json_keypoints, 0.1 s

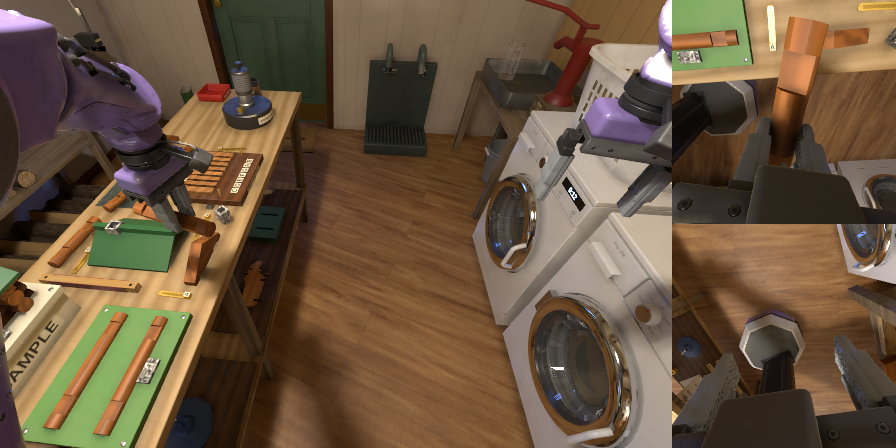R 479 -301 1208, 0 0 -100, -22 -97 0, 94. L 486 323 1098, -1 0 -100, 97 -26 -1, 27. Base. Camera 129 8 1489, 68 7 -73, 10 -100 0
{"right": {"points": [479.5, -301.0, 1328.3, 492.0, -245.1, 1208.5, 466.7, -356.2, 1208.2]}, "left": {"points": [486.5, 322.2, 1218.5, 508.4, 316.5, 1098.3, 463.3, 328.7, 1098.6]}, "base": [0.0, 0.0, 0.000]}

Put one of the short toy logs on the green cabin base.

{"right": {"points": [480.4, -300.9, 1328.0, 492.9, -245.0, 1208.1, 467.5, -356.1, 1207.8]}, "left": {"points": [487.3, 322.2, 1218.2, 504.9, 317.7, 1098.1, 468.4, 327.5, 1098.3]}, "base": [-56.6, 0.0, 0.000]}
